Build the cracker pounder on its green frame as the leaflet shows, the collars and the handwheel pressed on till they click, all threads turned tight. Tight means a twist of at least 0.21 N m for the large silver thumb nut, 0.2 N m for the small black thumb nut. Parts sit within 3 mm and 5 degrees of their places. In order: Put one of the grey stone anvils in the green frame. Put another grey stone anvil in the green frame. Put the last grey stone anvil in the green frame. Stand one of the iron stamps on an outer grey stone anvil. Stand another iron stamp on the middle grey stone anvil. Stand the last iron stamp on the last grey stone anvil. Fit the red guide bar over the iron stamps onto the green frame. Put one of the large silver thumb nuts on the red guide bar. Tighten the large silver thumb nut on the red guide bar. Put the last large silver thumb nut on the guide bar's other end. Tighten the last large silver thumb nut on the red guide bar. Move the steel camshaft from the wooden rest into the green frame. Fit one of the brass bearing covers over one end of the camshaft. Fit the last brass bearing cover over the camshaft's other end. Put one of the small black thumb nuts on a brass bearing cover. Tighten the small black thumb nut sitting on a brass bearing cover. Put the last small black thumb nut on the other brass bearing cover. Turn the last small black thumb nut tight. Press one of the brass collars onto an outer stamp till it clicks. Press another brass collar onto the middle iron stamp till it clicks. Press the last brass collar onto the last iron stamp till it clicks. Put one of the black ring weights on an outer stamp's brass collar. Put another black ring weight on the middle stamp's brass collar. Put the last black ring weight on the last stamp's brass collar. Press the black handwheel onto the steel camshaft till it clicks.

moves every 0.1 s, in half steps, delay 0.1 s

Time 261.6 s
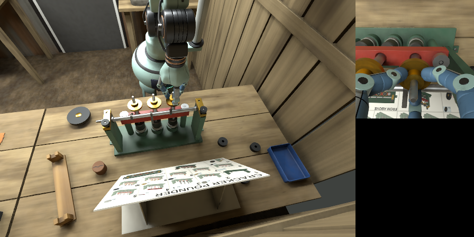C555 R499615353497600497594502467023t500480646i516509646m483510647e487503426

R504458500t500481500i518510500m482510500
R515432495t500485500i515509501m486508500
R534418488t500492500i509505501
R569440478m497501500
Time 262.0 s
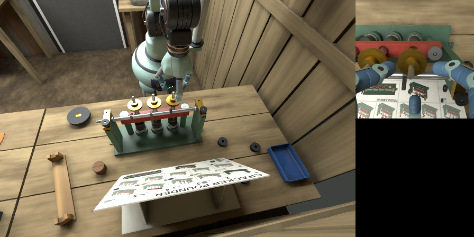C555 R501604353497600497594502467058t500463646i532518646m468519647e486502430

R600472468502500499500m499500500
R615502463
R618524464503498496500
R618538468
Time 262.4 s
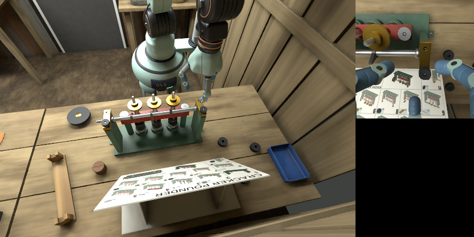C555 R526600345497600498595502467061t500462646i533519647m467519647e492505419

R614550470503500496500
R600570472
R584592476500500496500
R560610482
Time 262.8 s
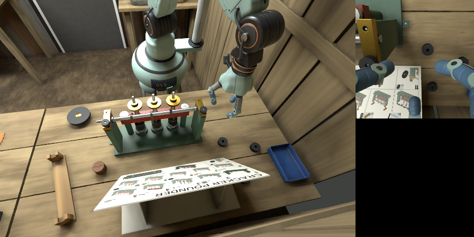C555 R546612340498600500595502467061t500462646i533519647m467519647e501512408

R538620486
R523624489
R514626491
R508622494
